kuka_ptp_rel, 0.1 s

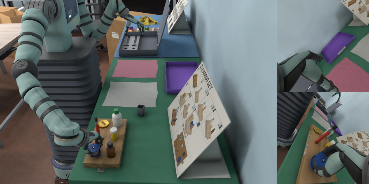R joints -1 63 -8 48 143 -89 -86, 269 -592 54, 3 3 -100, 51 86 4, 30, tips 12 17 104, 21 60 105, 5 59 105. L joints 12 -5 -10 137 45 -144 62, 373 156 255, 0 0 -100, -100 0 0, 81, tips 13 10 103, 18 -89 104, 3 -90 105. Torso joints 357. Base. Camera 522 -1268 763, -8 84 -54, 100 7 -4

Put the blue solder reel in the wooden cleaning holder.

R: PTP_REL {A1 0.45, A2 -0.36, A3 -0.13, A4 -0.80, A5 -0.17, A6 -0.17, A7 -0.37}
R: GRIP(14.9)
